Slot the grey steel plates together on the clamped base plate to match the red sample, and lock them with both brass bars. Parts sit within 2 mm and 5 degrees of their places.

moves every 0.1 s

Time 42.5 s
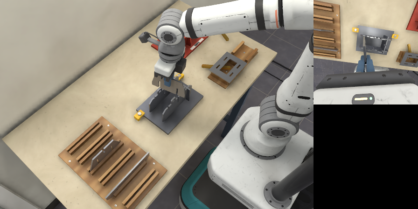C558 R513681386499600500549500587005e598594360

R508515531501516500500
R506527523501512499500
R505533515500508500500
R502531508500505500500
R501526503
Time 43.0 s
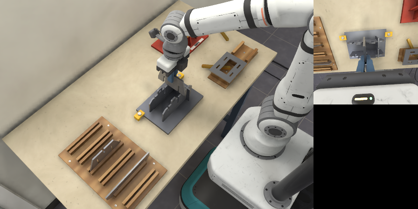C558 R516694397499600500565500576005e593594363

R501519501
R500512500
R500506500
R500503500
hold
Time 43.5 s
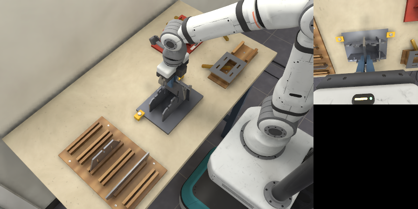C558 R516700397499600501565500576005e590594364

hold
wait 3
R500502500
R500505499
R500508499
R501509500
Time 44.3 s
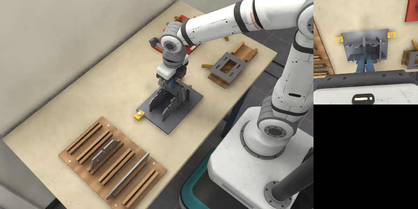C558 R516703397499600501565500576005e588595365

R501513500
R500517500
R500516500
R501513500
R501511500
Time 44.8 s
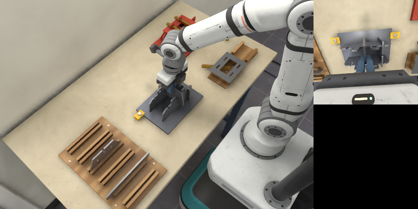C558 R516711397499600501565500576005e584595367

R500512500
R500515500
R500517500
R501514499
R500509500
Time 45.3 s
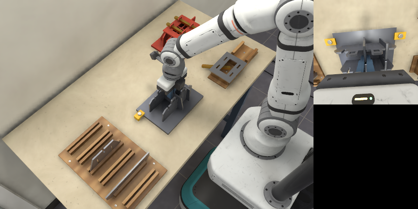C558 R516719397499600501565500576005e579597369

R500504500
hold
hold
R500500500500500500521
hold
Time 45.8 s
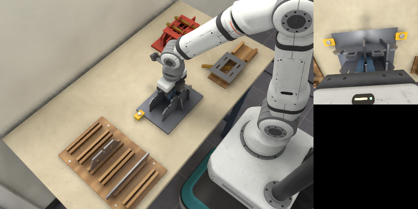C558 R516720397499600501565500576011e578597370

hold
hold
hold
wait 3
R500492499
R499482498500501500500
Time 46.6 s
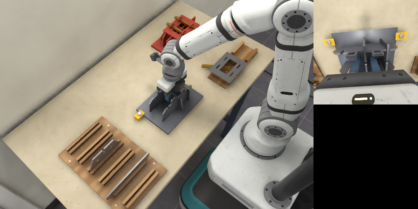C558 R516719397499600501565500576026e578597369

R495469495500505500500
R490462490500509500500
R483468484500513500500
R479480479500516500500
R476490477500518499500
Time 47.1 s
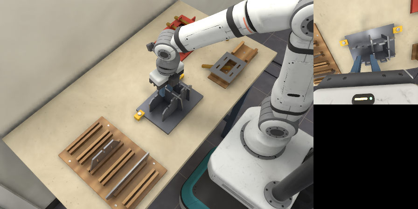C558 R510704390499600501578500563026e584595365

R475494476500519500500
R476495476500519500500
R476495476500519500500
R476496476499519500500
R476497476499519501500
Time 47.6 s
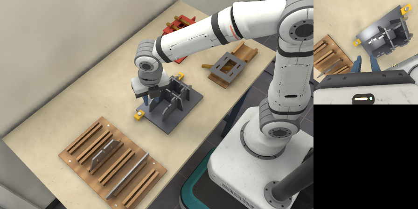C558 R497701378500600501595500532026e576597364

R476498476500519501500
R476499476500519500500
R476500476500519500500
R476501477499519500500
R476501476499519501500
